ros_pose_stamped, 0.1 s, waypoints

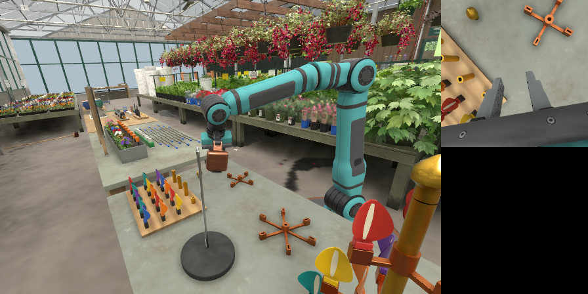R 488 -441 182, -25 -21 -95, -64 77 0, 34. Base. Camera 1072 18 509, -75 -56 -35, -58 81 -5
pose: {position: {x: 0.4880, y: -0.4413, z: 0.1816}, orientation: {x: 0.336, y: -0.927, z: 0.057, w: 0.154}}
gripper: {position: 0.0343}
base: {forward: 0.0000, left: 0.0000, turn_left: 0.000}

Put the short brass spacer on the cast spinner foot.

pose: {position: {x: 0.5342, y: -0.4659, z: 0.1343}, orientation: {x: 0.514, y: -0.817, z: 0.142, w: 0.219}}
gripper: {position: 0.0346}
base: {forward: 0.0000, left: 0.0001, turn_left: 0.000}
